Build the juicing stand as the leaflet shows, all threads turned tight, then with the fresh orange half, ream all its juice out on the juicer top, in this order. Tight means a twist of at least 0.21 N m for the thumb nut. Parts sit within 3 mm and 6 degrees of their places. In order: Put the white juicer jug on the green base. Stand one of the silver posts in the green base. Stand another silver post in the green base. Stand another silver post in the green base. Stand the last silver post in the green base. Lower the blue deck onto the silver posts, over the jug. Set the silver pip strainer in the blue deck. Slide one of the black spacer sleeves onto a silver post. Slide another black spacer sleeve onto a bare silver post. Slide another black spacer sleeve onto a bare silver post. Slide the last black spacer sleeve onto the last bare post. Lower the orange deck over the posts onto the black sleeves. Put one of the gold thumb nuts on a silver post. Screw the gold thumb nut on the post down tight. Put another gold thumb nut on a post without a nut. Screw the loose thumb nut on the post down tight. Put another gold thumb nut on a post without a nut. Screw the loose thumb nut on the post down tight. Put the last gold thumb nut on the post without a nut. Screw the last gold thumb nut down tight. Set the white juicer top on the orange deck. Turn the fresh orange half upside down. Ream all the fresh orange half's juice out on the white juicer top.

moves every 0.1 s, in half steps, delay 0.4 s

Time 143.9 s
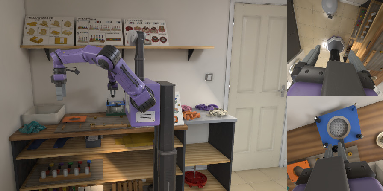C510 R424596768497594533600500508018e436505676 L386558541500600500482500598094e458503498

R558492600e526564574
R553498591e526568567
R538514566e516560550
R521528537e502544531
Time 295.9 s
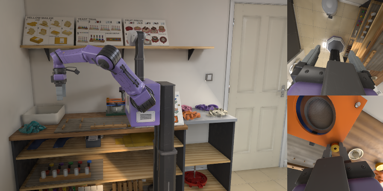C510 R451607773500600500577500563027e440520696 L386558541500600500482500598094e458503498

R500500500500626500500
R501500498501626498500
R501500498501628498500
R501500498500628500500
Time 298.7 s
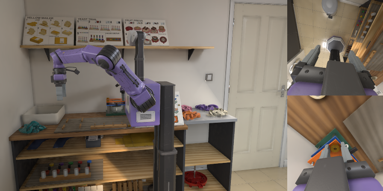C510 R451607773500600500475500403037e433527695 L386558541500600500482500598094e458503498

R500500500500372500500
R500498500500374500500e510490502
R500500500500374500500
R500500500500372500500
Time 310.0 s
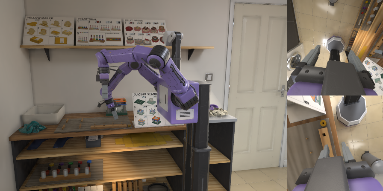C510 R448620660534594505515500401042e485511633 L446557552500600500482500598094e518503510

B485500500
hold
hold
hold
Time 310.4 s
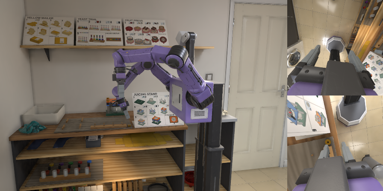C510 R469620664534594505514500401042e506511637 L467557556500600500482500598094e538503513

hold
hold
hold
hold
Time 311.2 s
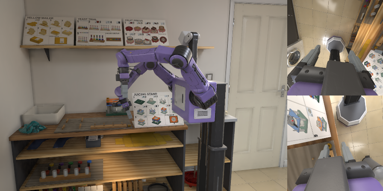C510 R472620664534594505514500401042e509511637 L470557557500600500482500598094e542503514

R499510513
R495524524
R491538537
R489544543500498500500
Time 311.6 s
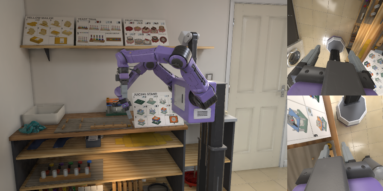C510 R472620664534594505514500401042e509511637 L470558557500600500482500598094e542503514

R490538539
R494530530
R497516518
hold
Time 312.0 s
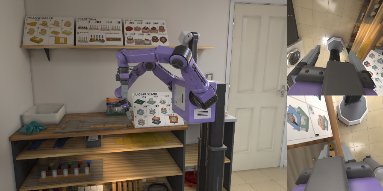C510 R471623667534594505514500401042e506513639 L470558557500600500482500598094e542503514

hold
R500500500
hold
hold
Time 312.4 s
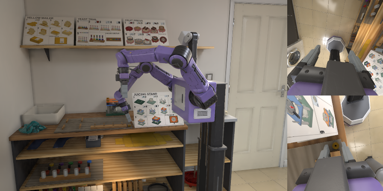C510 R470629674534594505515500401042e502517643 L470558557500600500482500598094e542503514

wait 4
R501514498
R499528497
R499540497
R498542499
R500538500
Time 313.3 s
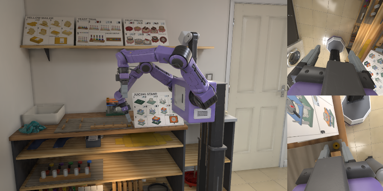C510 R470630674534594505515500401042e502517643 L470558557500600500482500598094e542503514

R501532498499500502500
R501520498
hold
hold
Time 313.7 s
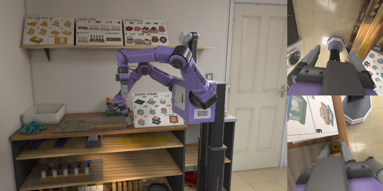C510 R469636674534594505515500401042e499521643 L470558557500600500482500598094e542503514

hold
R500498500500500500460
R500498500500500500460
R500500500500500500466
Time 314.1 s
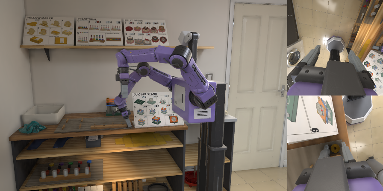C510 R469640673534594505515500401042e498524644 L470558557500600500482500598094e542503514

R500500500
R500496500
R500474500
R500446500
R500414500
R502392501
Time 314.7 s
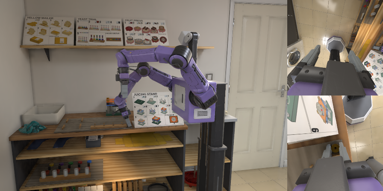C510 R469640673533594505515500401027e498524644 L470558557500600500482500598094e542503514

R502378501
R504372502
R504372506499498497500
R510372513499496497500
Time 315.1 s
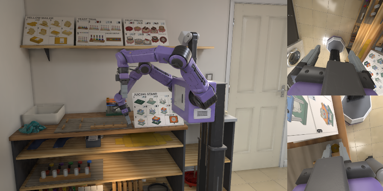C510 R469632673533594505515500401027e501518643 L469558557500600500482500598094e542503514

R516376524499486497500
R524380536501474498500
R531384545501466498500
R536388554501462498500
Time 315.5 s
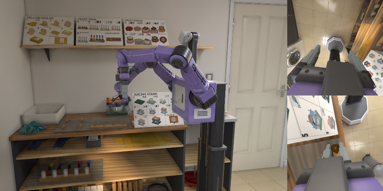C510 R470610674533594505515500401027e511507642 L470558557500600500482500598094e542503514

R544396561501460498500
R548408572501458498500
R552432584501458498500
R549456596501456498500
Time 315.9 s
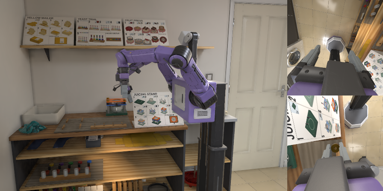C510 R473589679532594509528500404027e523498642 L470558557500600500482500598094e542503514

R545478601499454497500e534482529
R541490601501452498500e524488525
R537498600500452500500e517492518
R534502601502452501500e508496512
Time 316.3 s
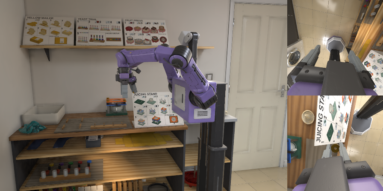C510 R480573689529594516548500412027e535491645 L470558557500600500482500598094e542503514

R537506604502458501500e490502509
R539514609503464499500e475506509
R542524614501464498500e465510518
R541532616501462498500e462510530
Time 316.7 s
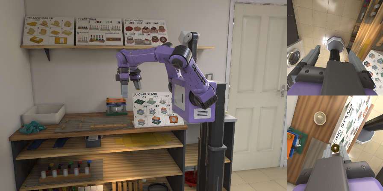C510 R488569709523594524573499431027e540488650 L470558557500600500482500598094e542503514

R540536618502458501500e464510541
R542536619502454501500e467510554
R542536619502452501500e473512565
R539534620502452501500e477514577
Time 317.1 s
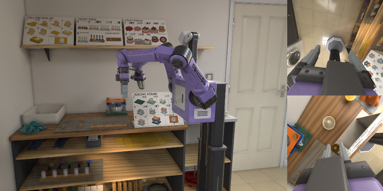C510 R495571727517594528587499450027e537489653 L470558557500600500482500598094e542503514

R535534620504454500500e482518586
R532534621504456500500e485522593
R531536623503458499500e489528599
R531534623502460501500e492536603
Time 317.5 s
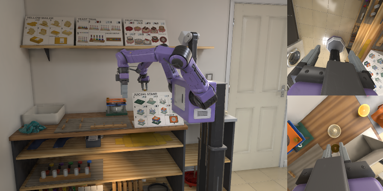C510 R502578748509595531597499475027e532491663 L470558557500600500482500598094e542503514

R531534623502460501500e494544604
R530534622502462501500e497552602
R528532622503462499500e500562600
R524530616504464500500e501568593
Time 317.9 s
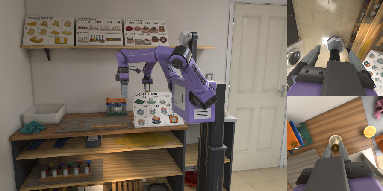C510 R507583766501594533600500499027e529494679 L470558557500600500482500598094e542503514

R521526595504470500500e501562576
R516518571504478502500e501550556
R509510541502486501500
hold
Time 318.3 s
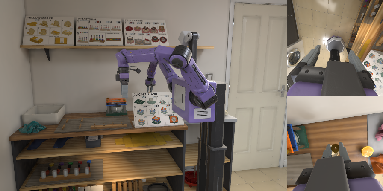C510 R512589787493595532597500523027e529503697 L470558557500600500482500598094e542503514

R502498505
hold
hold
hold
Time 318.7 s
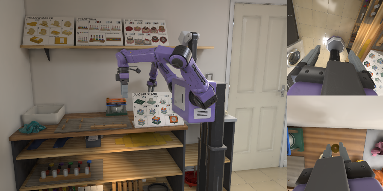C510 R516594804487594531592500540027e529512709 L470558557500600500482500598094e542503514

R500500500
B503500500
B511500500
B523500500
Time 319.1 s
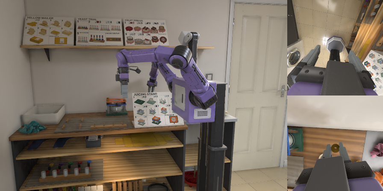C510 R516594805486594531591500541027e529513709 L470558557500600500482500598094e542503514

B536500500
B547500499
B555500499
B561500499
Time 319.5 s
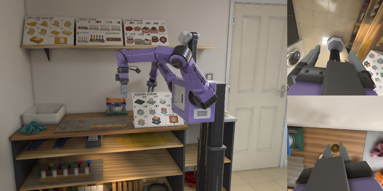C510 R515594805486594531591500541027e528513709 L469557557500600500482500598094e540503514

B565500499
B566500499
B565500500
B561500500
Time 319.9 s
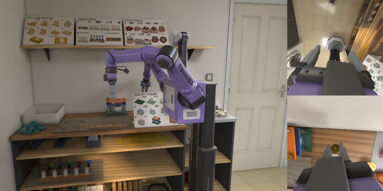C510 R496594801486594531591500541027e509513706 L450558553500600500482500598094e522503510

B554500500
B545500499
B535500499
B523500500
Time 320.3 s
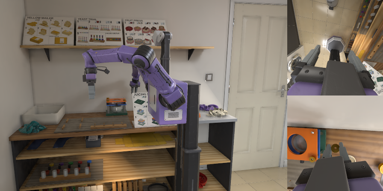C510 R469594796487594531591500540027e482513701 L422558549500600500482500598094e494503506

hold
hold
hold
hold
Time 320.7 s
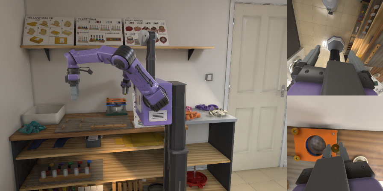C510 R449594793487594531592499540027e463513697 L402558545500600500483500598094e475503502

hold
hold
R490500520
R484498539
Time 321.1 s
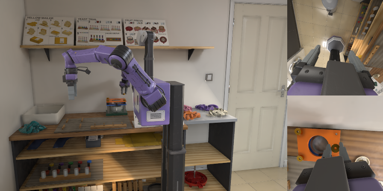C510 R448594793486594531592500540027e461513697 L401558545500600500482500598094e472503502

R482500549
R481500546
R485500531502498501500
R492498514
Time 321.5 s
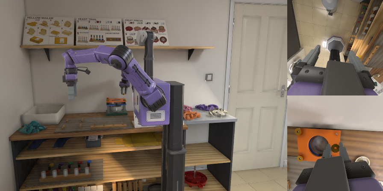C510 R447594793487594531592500540027e461514698 L400558545500600500482500598094e472503502

hold
hold
hold
hold
